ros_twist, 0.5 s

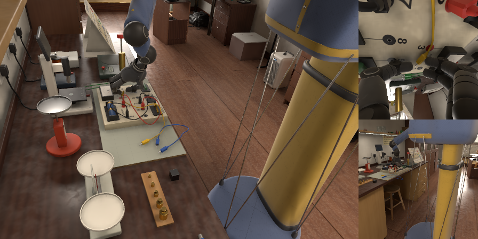R 691 -331 812, 36 -41 -84, 92 30 24, 23, tips 0 -24 159, 15 23 160, -15 22 160. Base. Camera 733 730 1431, -24 -77 -59, -97 24 9

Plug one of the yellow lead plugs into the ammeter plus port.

twist: {linear: {x: -0.014, y: 0.009, z: -0.004}, angular: {x: -0.03, y: 0.04, z: 0.00}}
gripper: {position: 0.015}
thumb: {thumb_x: 0.000, thumb_y: 0.010, thumb_z: -0.002}
index: {index_x: 0.000, index_y: -0.005, index_z: -0.001}
middle: {middle_x: 0.000, middle_y: -0.005, middle_z: -0.002}
cmd_vel: {linear: {x: 0.000, y: 0.000}, angular: {z: 0.000}}
